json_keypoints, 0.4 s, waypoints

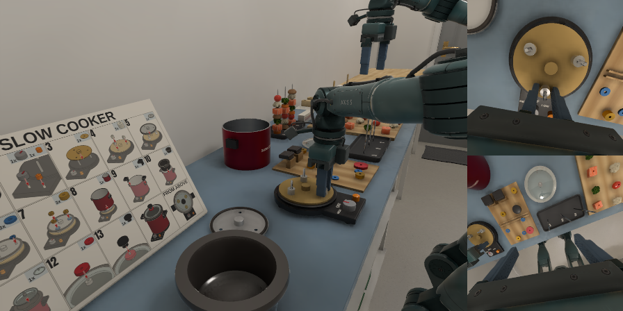R 416 27 286, 0 0 -100, 0 -100 0, 110. L 365 369 47, 0 1 -100, 17 -99 -1, 25. Base. Camera 73 949 399, 66 -64 -38, -71 -70 -4
{"right": {"points": [415.6, 27.0, 406.3, 415.6, 92.0, 286.3, 415.6, -38.0, 286.2]}, "left": {"points": [365.3, 368.0, 167.1, 369.1, 346.7, 46.9, 361.4, 390.7, 47.2]}, "base": [0.0, 0.0, 0.000]}

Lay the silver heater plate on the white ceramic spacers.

{"left": {"points": [366.1, 369.1, 186.1, 369.8, 347.8, 65.9, 362.1, 391.9, 66.2]}, "base": [-0.2, 0.1, 0.000]}
